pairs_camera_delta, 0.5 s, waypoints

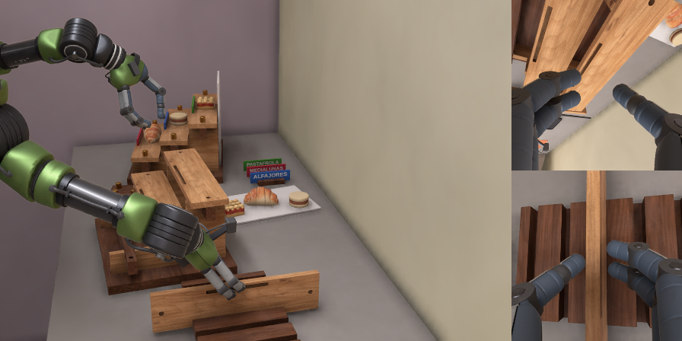R -46 214 1254, 52 66 55, 32 44 -84, 21, tips 0 -20 146, 12 18 146, -12 18 146. L -241 -123 1523, 44 87 21, 70 -48 53, 30, tips 0 24 145, 12 -23 147, -12 -23 147. Base. Camera 753, 0 -93 -37

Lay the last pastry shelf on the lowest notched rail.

R: position x=+9 y=+12 z=+11 rotation rx=-0.1 ry=+0.2 rz=+0.0 grip=-2 thumb thumb_x=+0 thumb_y=+3 thumb_z=+0 index index_x=+0 index_y=-1 index_z=+1 middle middle_x=+0 middle_y=-1 middle_z=+1 | L: position x=-1 y=+0 z=+1 grip=+1 thumb thumb_x=+0 thumb_y=+0 thumb_z=+0 index index_x=+0 index_y=+0 index_z=+0 middle middle_x=+0 middle_y=+0 middle_z=+0 | base forward=+0 left=+0 turn_left=+0.0
